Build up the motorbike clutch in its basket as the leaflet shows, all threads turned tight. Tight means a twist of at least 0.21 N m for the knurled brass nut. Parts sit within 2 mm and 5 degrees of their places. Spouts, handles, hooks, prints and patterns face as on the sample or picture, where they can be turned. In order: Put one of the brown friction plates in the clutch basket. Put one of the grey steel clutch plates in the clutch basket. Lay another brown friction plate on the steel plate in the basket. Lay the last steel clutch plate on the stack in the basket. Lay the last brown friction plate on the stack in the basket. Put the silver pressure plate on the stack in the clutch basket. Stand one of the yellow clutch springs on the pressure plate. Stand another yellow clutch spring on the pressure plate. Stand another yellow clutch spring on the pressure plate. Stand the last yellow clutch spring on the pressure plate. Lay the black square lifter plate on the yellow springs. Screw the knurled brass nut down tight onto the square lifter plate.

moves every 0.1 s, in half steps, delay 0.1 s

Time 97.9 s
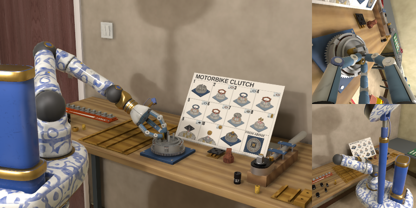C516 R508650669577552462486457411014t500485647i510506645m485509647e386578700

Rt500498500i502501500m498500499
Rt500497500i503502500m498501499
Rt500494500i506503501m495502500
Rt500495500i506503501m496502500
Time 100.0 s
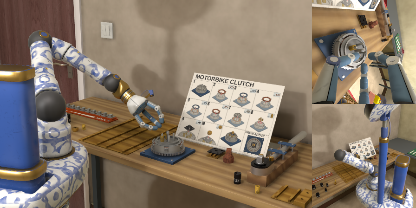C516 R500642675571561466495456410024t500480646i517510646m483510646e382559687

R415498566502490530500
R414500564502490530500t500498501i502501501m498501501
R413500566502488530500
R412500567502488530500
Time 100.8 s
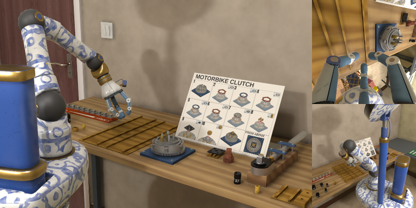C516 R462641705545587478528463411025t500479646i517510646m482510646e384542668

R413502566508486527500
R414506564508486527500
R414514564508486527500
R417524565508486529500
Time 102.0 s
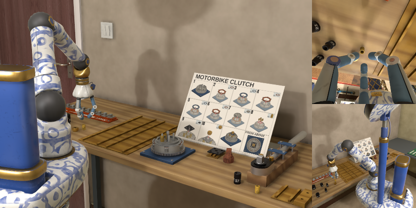C516 R418656740500600500563499422025t500479646i517510646m482510646e390547677

hold
hold
R496512500
R495524498
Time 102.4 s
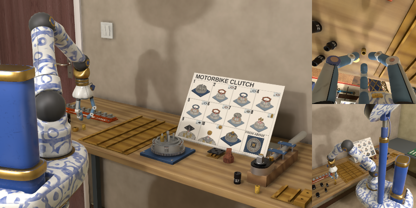C516 R418657740500600500563500422025t500479646i517510646m482510646e390547677

R495532498
R496534500
R496530500
R497524499
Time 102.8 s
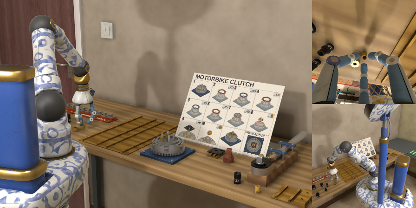C516 R417665741499600500563500422025t500479646i517510646m482510646e390550681

R497514497
hold
hold
Rt500502500i498499500m502499500
Rt500508500i494496500m507496500
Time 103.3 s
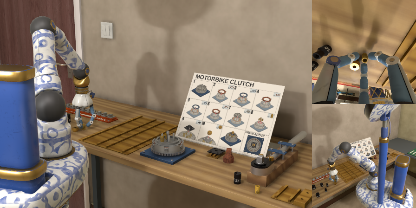C516 R417666740499600500563500422025t500479646i517510646m482510646e390551681

Rt500503500i499500500m501499500
Rt500504498i494497497m506497497
Rt500503500i497498500m503498500
hold
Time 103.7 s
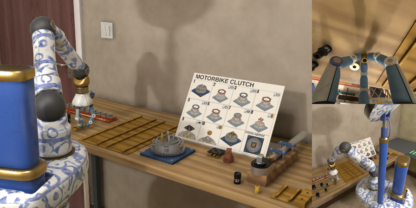C516 R417666740499600500563500422016t500484646i514508646m486508646e390551681

Rt500499500i501501500m499501500
Rt500501498i496498497m504498497
Rt500503497i495497496m505497496
Rt500504499i495497498
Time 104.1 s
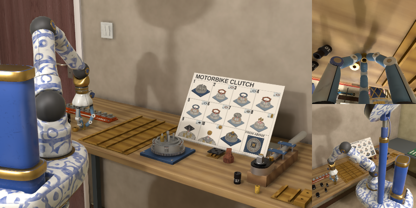C516 R417666740499600500563500422013t500485646i513507646m487507646e390551681

Rm505498498
Rm504498499
hold
R497498499t500503498
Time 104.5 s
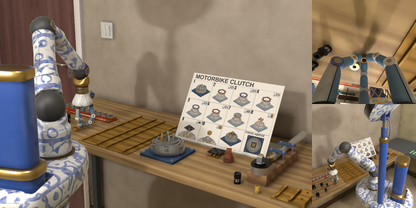C516 R417666740499600500563500422012t500486646i512507646m488507645e390551681

R497488499
R500472496
R510448489
R523430479502500499500
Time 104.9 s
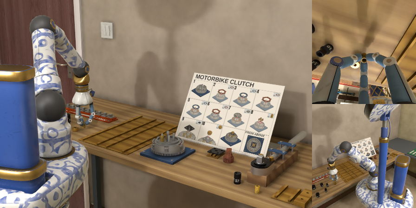C516 R417663740499600500563500422012t500486645i512507646m488507646e390549680

R545430463
R563438450
R574444445500500500500
R578452444
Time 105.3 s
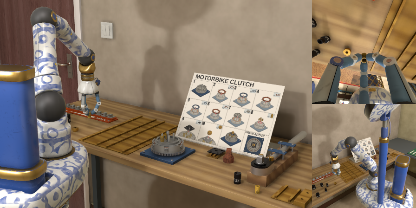C516 R427648733500600502563501422012t500486645i512507646m488507646e395540669

R580464439500500500500
R582476438
R584486437
R586496436
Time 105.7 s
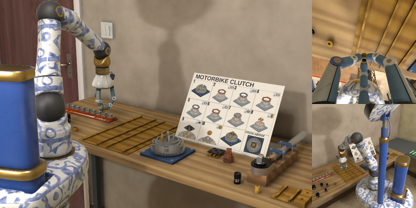C516 R448639719499600502563502422012t500486645i512507646m488507646e405534659

R586500436502500499500
R586500436
R586500436
R586502438
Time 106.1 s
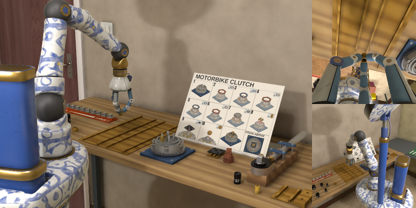C516 R469639705499600503563503422012t500486645i512507646m488507646e413533657

R586502438501500497500
R586500436
R586500436
R588500437
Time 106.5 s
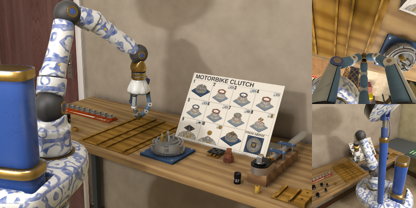C516 R486639693499600504563504422012t500486645i512507646m488507646e420535658

R588500437502502499500t500503499i494498497m505498497
R586500436
R580502439501500497500
R571504447
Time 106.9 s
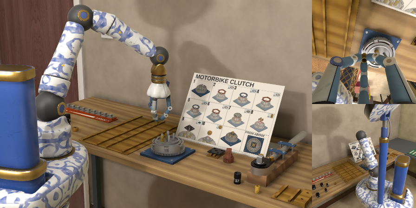C516 R509639677499600505563504422011t500486646i512507645m488507645e435540660

R551504462
R529504476
R510504489
R500502496
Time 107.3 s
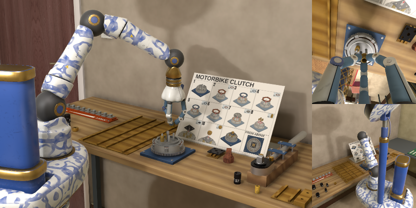C516 R519640670499600505563504422011t500486646i512507645m488507645e442543660

hold
hold
hold
hold
R496510495
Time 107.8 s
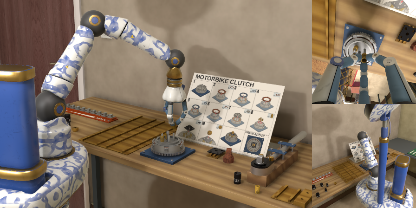C516 R519640670500600505563504422011t500486646i512507645m488507645e441543660

R495522493
R496526495
R495526498i495497498
R495528498
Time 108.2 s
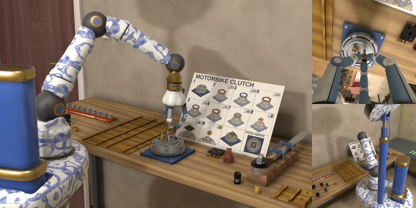C516 R519645669500600505563504422011t500486646i512507645m488507645e443545661

R497532497
R497530499
R497524499t500502499i496498498m503499499
R497514497t500501500i499499500m501500500
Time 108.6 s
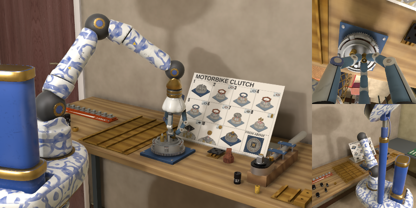C516 R519651669500600505563504422012t500486646i512507646m488507645e445547662

Rt500499500i501500500m499500500
R496500500t500498500i501501500m499500500
Rt500498500i501501500m498501500
Rt500497500i502502500m497501500
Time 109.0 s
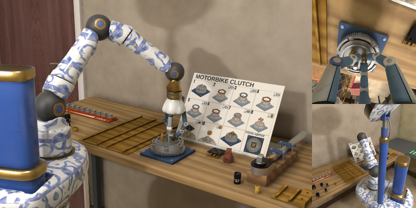C516 R519652669500600505563504422015t500484646i513508646m488508645e446547663

hold
Rm497500500
Rm497500500
R497494497
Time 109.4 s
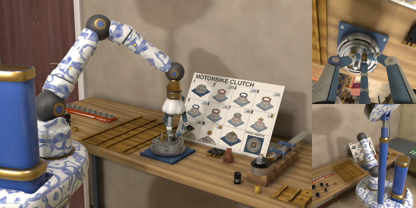C516 R519652669500600505563504422018t500482646i515509646m486509645e446547663

R495488498t500499500m497500500
R495486498
R497488499i501500500m500500501
Rt500499500i502501500m500500501
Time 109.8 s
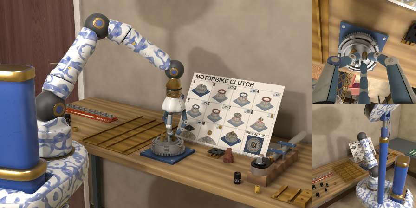C516 R519650669500600505563504422021t500482646i515509646m483509645e445546662

R497498499t500498501m500501501
Rm499501501
hold
R497498497
R497488497
R499476494501500497500t500497500i503501500m497502500
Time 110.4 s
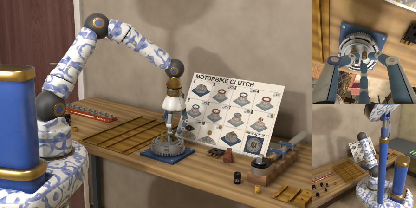C516 R519648669500600505563504422024t500480647i517510646m483510647e444545661

R515474469503498488500
R532482438506496478500m498501500
R546490416507496475500
R552498409506498473500
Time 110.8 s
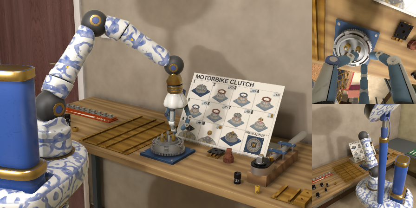C516 R525644660510599508564499424029t500477647i520511646m480511647e444542654

R554502409506498473500
R553502407506496473500
R555500406505496472500
R553500407505498472500
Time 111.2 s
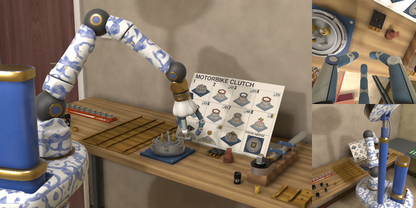C516 R536644643527596512565492425030t500477647i520511646m480511647e447541646

R553502407506498473500
R554502409506498473500
R556504408505496472500
R554508409503496472500e550534439
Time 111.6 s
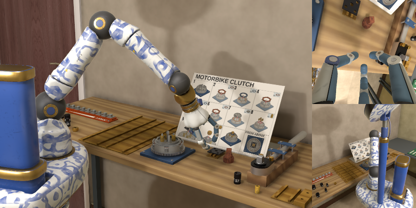C516 R551644620547587517564481426030t500477647i520511646m480511647e456543629

R554516409505498472500e552542435
R554526413505498472500
R553536411504498470500
R551544417504496470500
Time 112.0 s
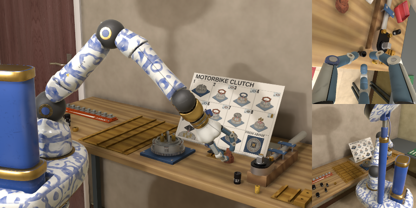C516 R563646602561577520561471426030t500477647i520511646m480511647e462549617

R544548426505496472500
R538548437505498476500
R528538455504500483500
R515526474501500488500
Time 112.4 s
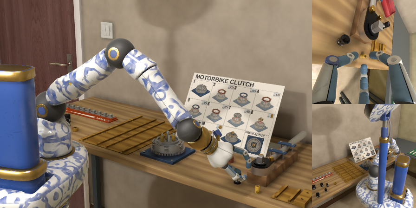C516 R574656585574563524556462426030t500477647i520511646m480511647e471562601

R504512489
R499504498501500497500
hold
hold
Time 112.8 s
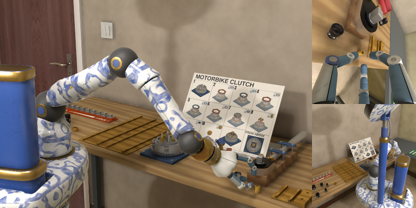C516 R576659582577559524554460426030t500477647i520511646m480511647e473567598

hold
hold
hold
R496502502
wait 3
